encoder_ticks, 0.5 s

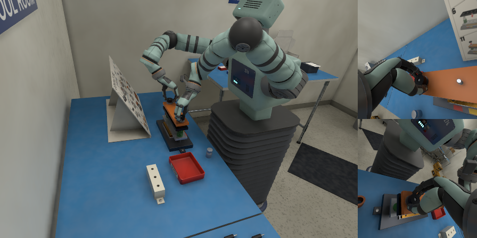R joints 96 52 -80 94 161 -94 -58, 437 -78 153, -1 1 -100, -78 63 1, 26, tips 13 20 104, 20 58 105, 6 59 105. L joints 135 38 -116 122 112 -90 172, 436 83 150, 0 0 -100, -77 -64 0, 26, tips 13 -20 104, 20 -58 105, 6 -58 105. Torso joints 204. Base. Camera 732 786 619, -32 -78 -53, -94 33 7
3140,2639,1141,3112,3883,982,1390,26,13,20,104,20,58,105,6,59,105,3579,2477,734,3441,3323,1019,4008,26,13,-20,104,20,-58,105,6,-58,105,204,0,0,2048

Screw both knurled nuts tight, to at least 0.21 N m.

3139,2719,1124,3216,3755,1209,1538,6,15,38,99,19,49,103,5,51,102,3575,2539,726,3510,3158,1101,3857,6,15,-43,97,19,-47,102,5,-46,101,203,0,0,2048
